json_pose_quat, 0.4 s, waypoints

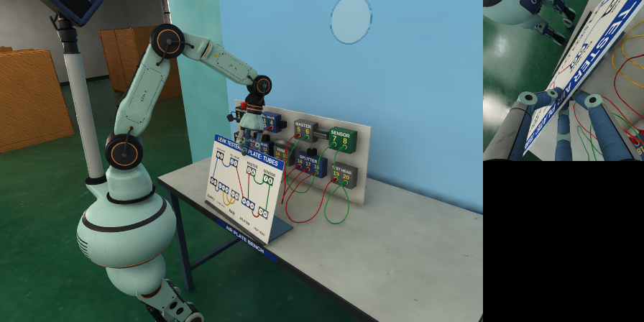R 374 -181 273, -32 1 -95, 95 -5 -32, 0, tips 0 -9 145, 4 3 146, -5 3 146. Base. Camera -341 -1020 738, 58 70 -41, 75 -66 -7
{"arm": {"position": [0.374, -0.181, 0.273], "rotation": [0.116, -0.715, -0.680, 0.112], "gripper": 0.000, "thumb": [0.000, -0.009, 0.145], "index": [0.004, 0.003, 0.146], "middle": [-0.005, 0.003, 0.146]}, "base": [0.000, 0.000, 0.000]}

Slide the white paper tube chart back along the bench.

{"arm": {"position": [0.405, -0.183, 0.276], "rotation": [0.116, -0.716, -0.679, 0.114], "gripper": 0.054, "thumb": [0.000, 0.025, 0.117], "index": [-0.035, -0.020, 0.097], "middle": [0.033, -0.019, 0.098]}}
